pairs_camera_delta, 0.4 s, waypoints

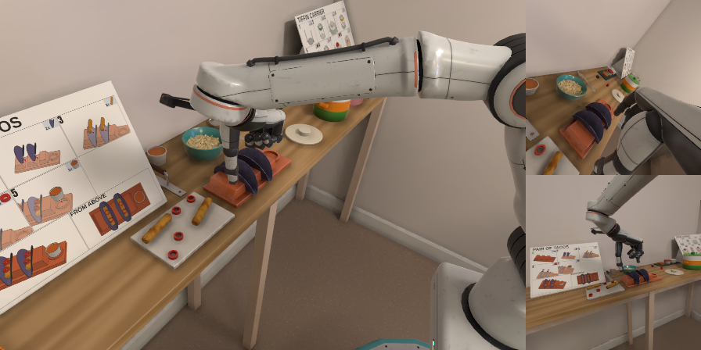R -41 -41 858, -2 70 71, 35 -66 66, 73, tips 21 2 177, 22 131 178, 9 62 106, -14 57 93, -30 55 85. Base. Camera 1491, 9 -79 -60

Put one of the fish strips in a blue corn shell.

position x=-97 y=+86 z=-6 rotation rx=-11.1 ry=-0.3 rz=-9.0 grip=+1 thumb thumb_x=+0 thumb_y=-1 thumb_z=+0 index index_x=+0 index_y=+1 index_z=+0 middle middle_x=+0 middle_y=+0 middle_z=+0 ring ring_x=+0 ring_y=+0 ring_z=+0 little little_x=+0 little_y=+0 little_z=+0
